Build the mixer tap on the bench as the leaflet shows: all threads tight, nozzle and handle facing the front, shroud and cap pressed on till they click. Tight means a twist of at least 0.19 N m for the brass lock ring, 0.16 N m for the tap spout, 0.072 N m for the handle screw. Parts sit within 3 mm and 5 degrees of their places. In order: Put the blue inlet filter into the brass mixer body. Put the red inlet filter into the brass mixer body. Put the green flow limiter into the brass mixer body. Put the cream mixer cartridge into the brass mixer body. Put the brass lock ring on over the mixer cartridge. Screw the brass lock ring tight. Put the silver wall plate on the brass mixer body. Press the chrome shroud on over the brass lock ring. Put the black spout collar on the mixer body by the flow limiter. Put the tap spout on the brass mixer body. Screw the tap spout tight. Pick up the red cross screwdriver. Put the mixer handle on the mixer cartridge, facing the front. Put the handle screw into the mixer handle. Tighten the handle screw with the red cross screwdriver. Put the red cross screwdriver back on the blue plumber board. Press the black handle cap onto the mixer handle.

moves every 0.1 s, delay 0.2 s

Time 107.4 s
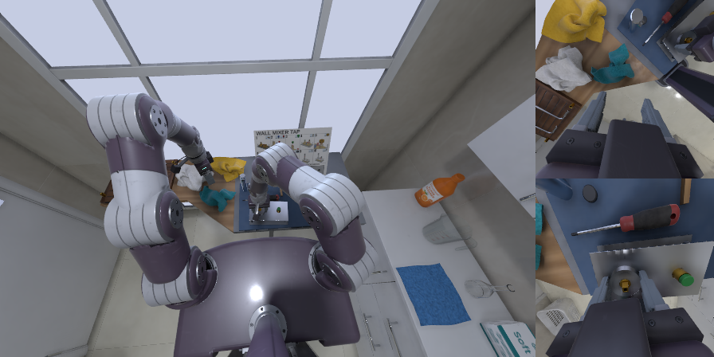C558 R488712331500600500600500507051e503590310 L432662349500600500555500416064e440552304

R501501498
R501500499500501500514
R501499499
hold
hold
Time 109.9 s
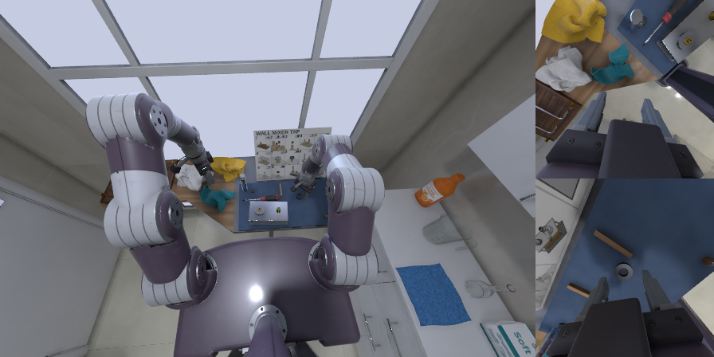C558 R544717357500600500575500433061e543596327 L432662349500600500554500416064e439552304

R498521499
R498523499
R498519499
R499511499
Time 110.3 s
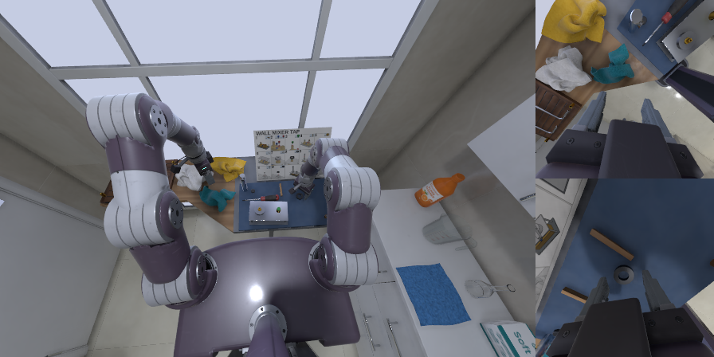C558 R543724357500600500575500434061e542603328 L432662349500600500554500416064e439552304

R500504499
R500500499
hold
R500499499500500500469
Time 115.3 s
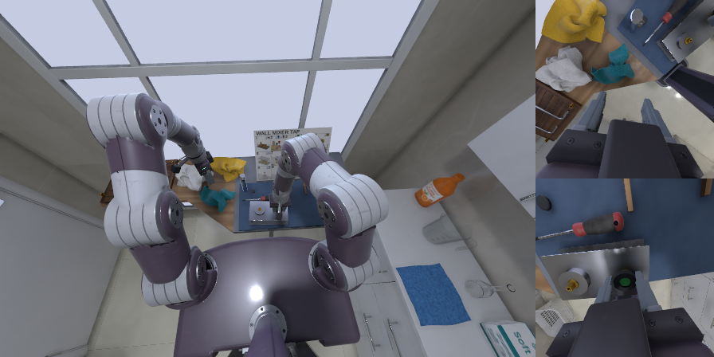C558 R511709330500600501600500506038e518584313 L432662349500600500555500416064e440552304

R501504498
R501504498
R500504497
R500504497
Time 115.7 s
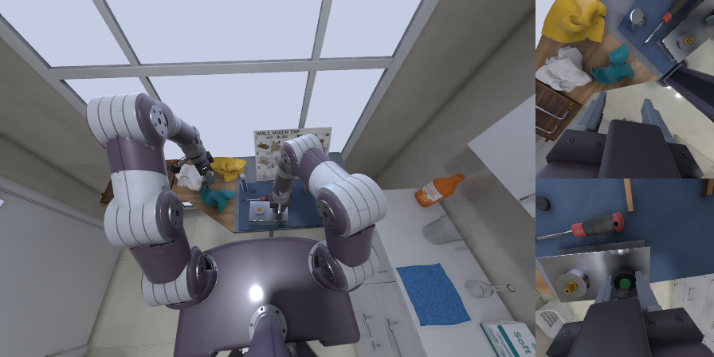C558 R511710330500600501600500506038e518585313 L432662349500600500555500416064e439552304

R501504497
R501504497
R501504497
R501503497
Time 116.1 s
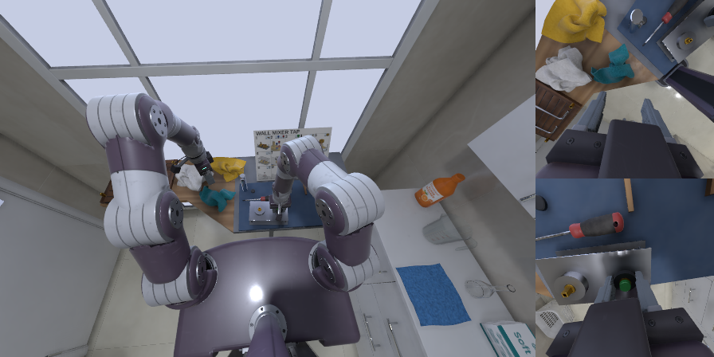C558 R511712330500600501600500506038e518587314 L432662349500600500555500416064e439552304

hold
hold
R501501498 L508505504500493500485
R501499498499500500515 L516511510500484500500
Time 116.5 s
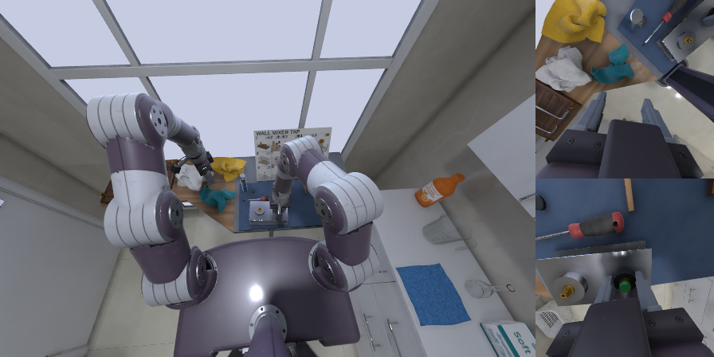C558 R511712330500600501600500506038e518587314 L432662349500600500555500416064e439552304

R501499499499500500514 L526518516500475500500
L534524520500468500500
L538527523500464500500
R500497499 L539527525500463500500
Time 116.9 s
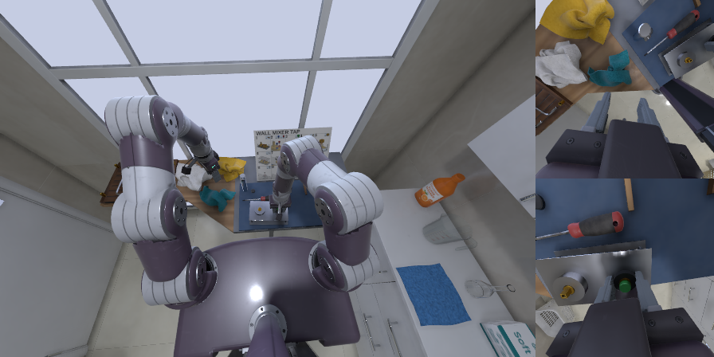C558 R512712330500600500600500506038e518587315 L441669355500600499577499436049e445559312

R501490499 L537527524501464500500
R505481501 L534525521501467500500
R516475508 L527518516501475500500
R529473517 L518511510501483500500
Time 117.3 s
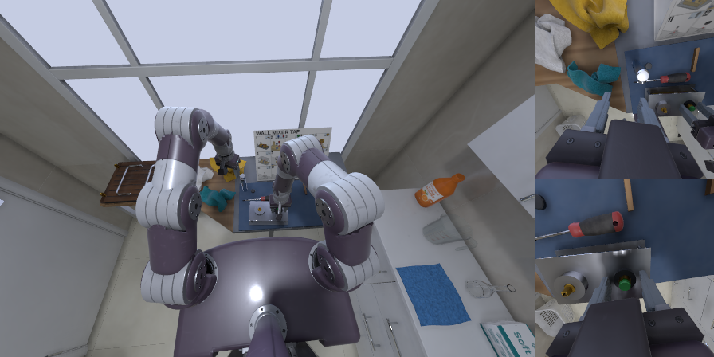C558 R512709330500600500600500506052e519583313 L457681366500600499599500486049e455573321

R538474522 L509505505
R543478524 L503501501501498499500
R544480527
R545481527
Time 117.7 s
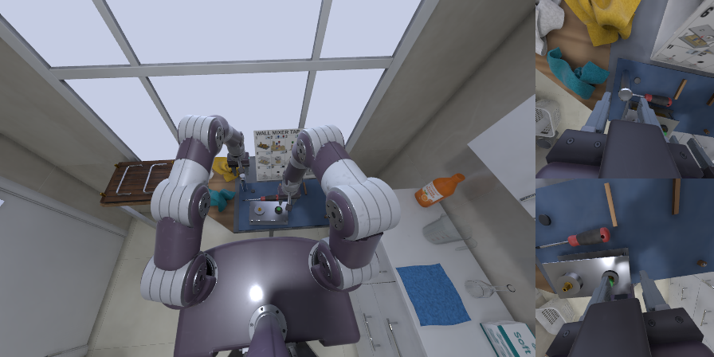C558 R525698338499600500600501506052e532575314 L463686370500600499600501507049e457577323

R546482526501500498500
R545483526
R543483525
R539485523
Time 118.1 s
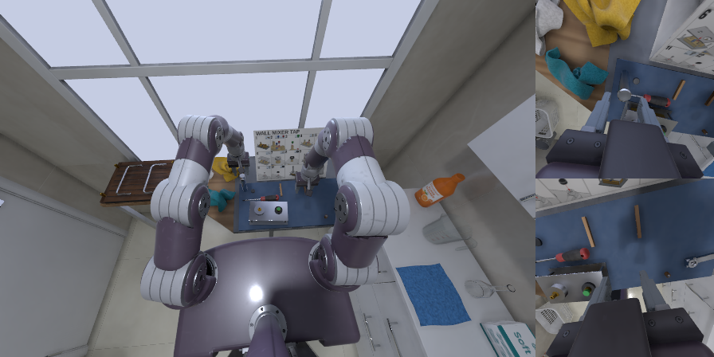C558 R545690350499600500600501506052e545572315 L463686370500600499600500508049e457577323

R529489517
R518492511
R509495504
hold
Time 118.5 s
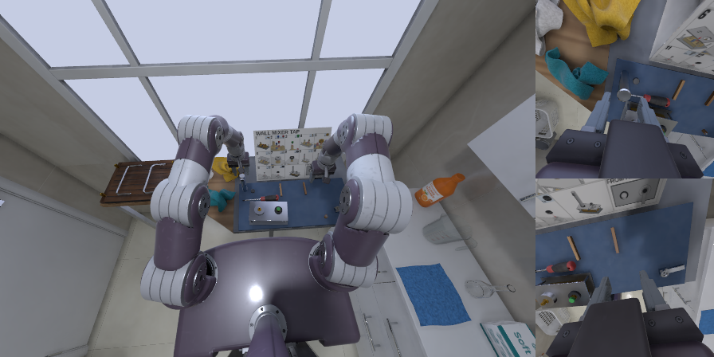C558 R559685358499600500600501506052e552572317 L463686370500600499600500508049e457577323

hold
hold
R499499500
hold
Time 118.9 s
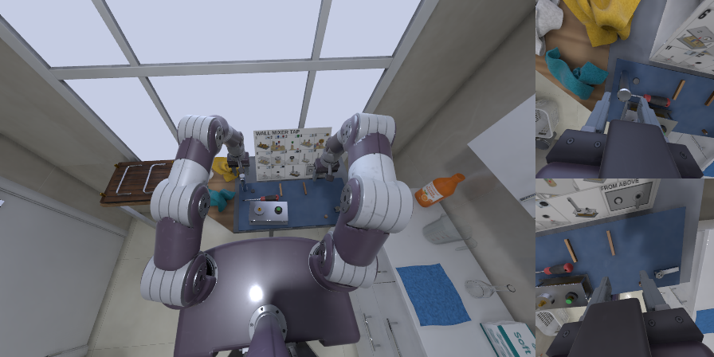C558 R561684359500600500600500506052e552572317 L463686370500600499600500507049e457577323

L498499500
hold
hold
hold
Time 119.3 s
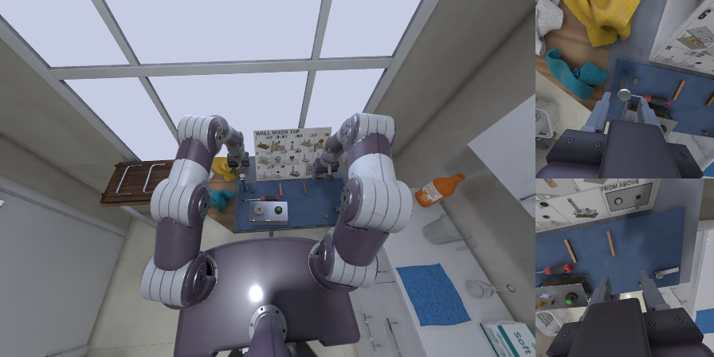C558 R561684359500600500600500506052e552572317 L463686370500600499600500507049e457577323

L499508499501503500500
L498516499501505500500
L498520499500504500500
L499520499
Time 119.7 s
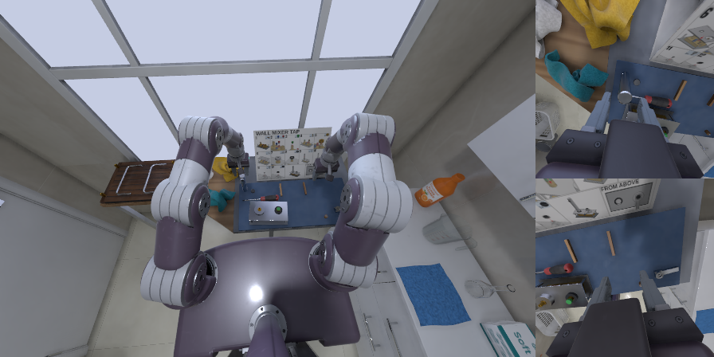C558 R561684359500600500600500506052e552572317 L463689370500600500600500504049e457580324

L499518499
L499515499
L499508499
hold
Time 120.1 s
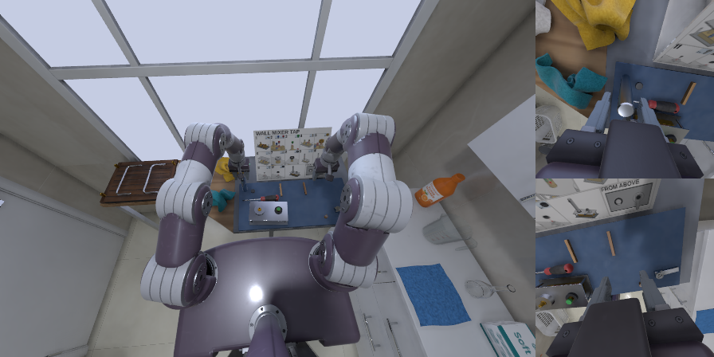C558 R561684359500600500600500506052e552572317 L462698370500600500600500502049e457587326

hold
L500499498500500500469
hold
hold
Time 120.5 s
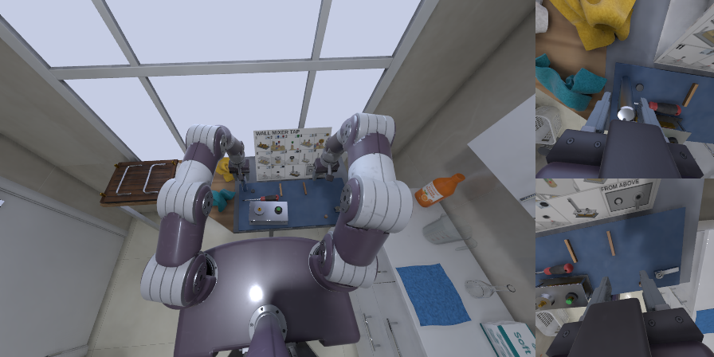C558 R561684359500600500600500506052e552572317 L463699370500600500600500502034e457587326

L499499499
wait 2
L499488499
L500477498501501500500
L504471495501508500500
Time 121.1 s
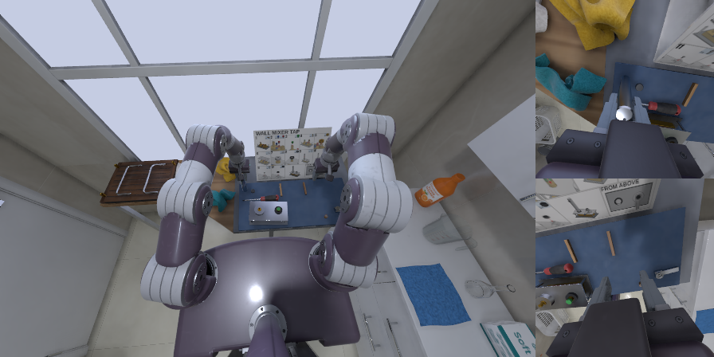C558 R561684359500600500600500506052e552572317 L462697370500600500600500502028e457585326

L509469491500517500500
R500499498 L513474487499527500500
L517482484500535500500
L519488484500537500500
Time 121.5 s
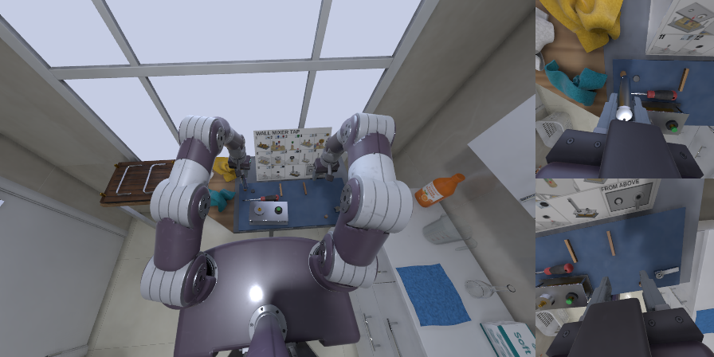C558 R561684359500600500600500506052e552572317 L466685367500600500597500477028e459575321

L519491483500537500500
L519492483500538500500
L518492483500537500500
L518492482500537500500
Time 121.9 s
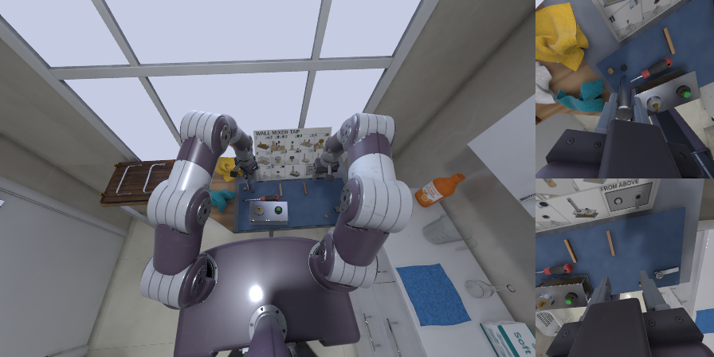C558 R561685359500600500600500506052e552572317 L475681360500600501568501427028e464570316

L519492483500537500500
L518493483499537500500
L518493483499537499500
L518492483500537499500
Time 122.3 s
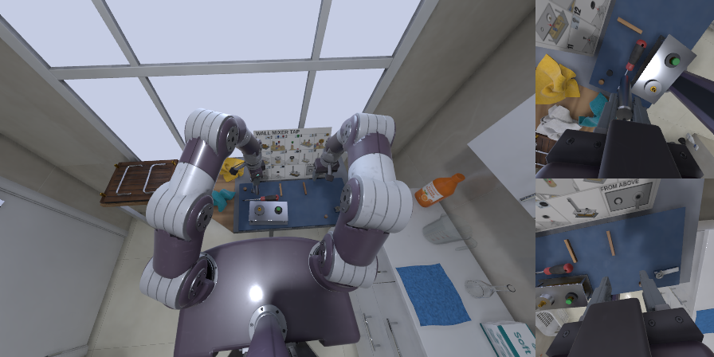C558 R561684359500600500600500506052e552572317 L484678353499600500517500401028e469566312

L518492483500538500500
L518492482500538500500
L518492483500537499500
L518492483500537499500
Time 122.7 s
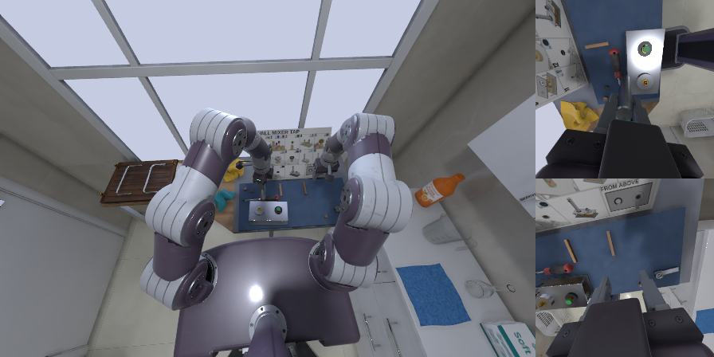C558 R561685359500600500600500506052e552572317 L492675346499600500459500409028e474563307

L518493483500537500500
L518493483500537500500
L518494483500537499500
L517496483500536499500
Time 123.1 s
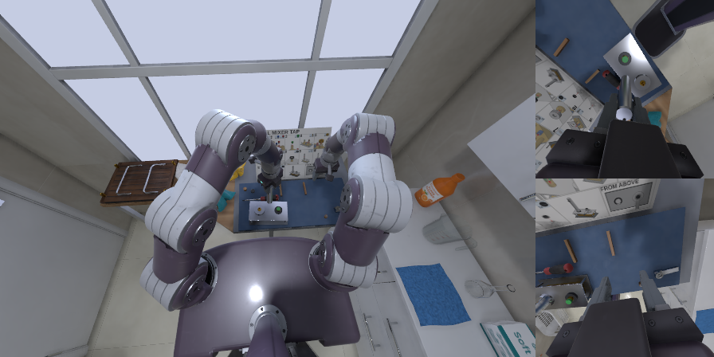C558 R561685359500600500600500506052e552572317 L501673339499600500416500446028e479560302

L516499484500534500500
L512504488500526500500
L508507492500516499500
L503505496500508499500
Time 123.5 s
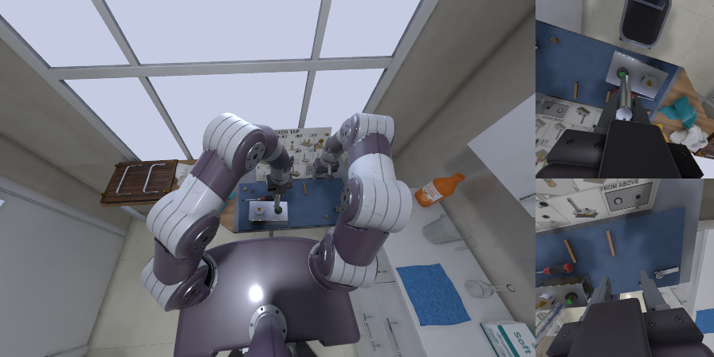C558 R561684359500600500600500506052e552572317 L508673333499600500400499493028e483560299

hold
hold
L499498498
hold
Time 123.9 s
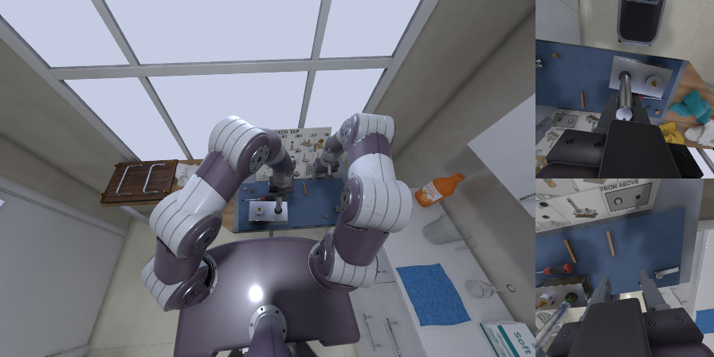C558 R561685359500600500600500506052e552572317 L509675332500600500400500500028e484561299

hold
hold
L499499500500501500500
L499500501500503500500
L499500501500503500500
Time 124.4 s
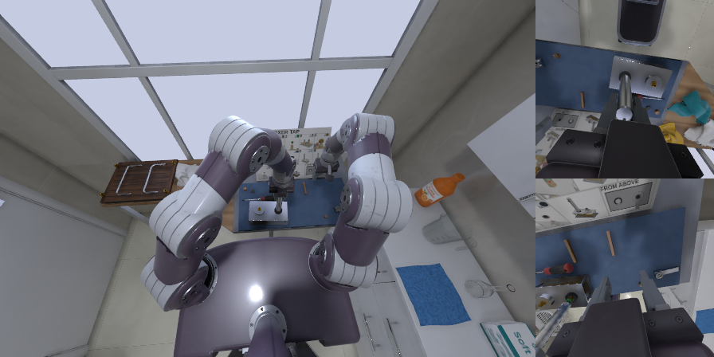C558 R561685359500600500600500506052e552572317 L509675332500600500400500500028e484561299

L499500500500503500500
L500501500
L500502499
L499503499
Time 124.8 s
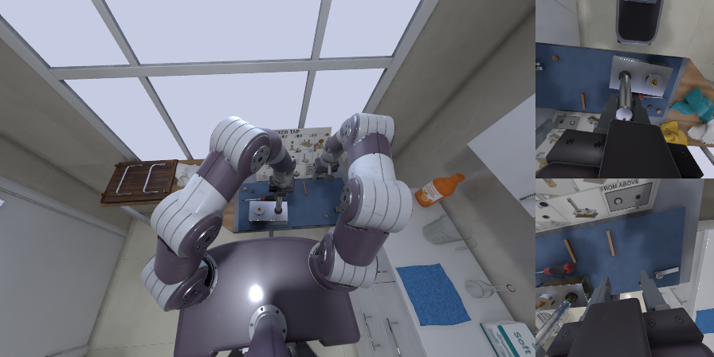C558 R561685359500600500600500506052e552572317 L509676332500600500400500505028e484562300

L498504499
L499504499
L499503498
L499503498
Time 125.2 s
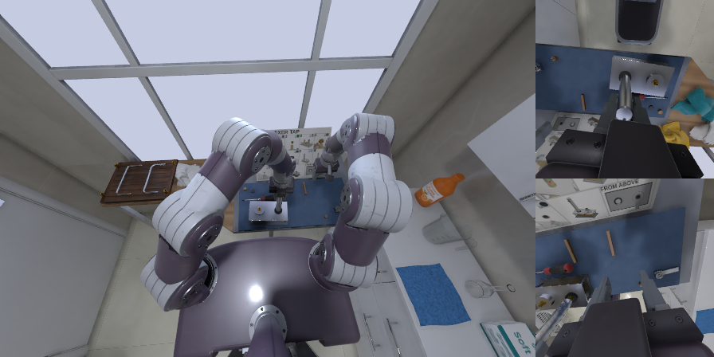C558 R561685359500600500600500506052e552572317 L509678333500600500400500505028e485564300

L499503499
hold
L499498499
hold
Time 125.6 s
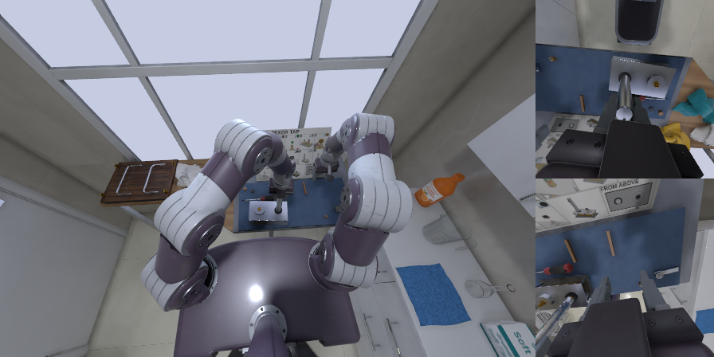C558 R561684360500600501600500506052e552572317 L509679333500600500400500505028e485564301

L499498501
hold
hold
hold
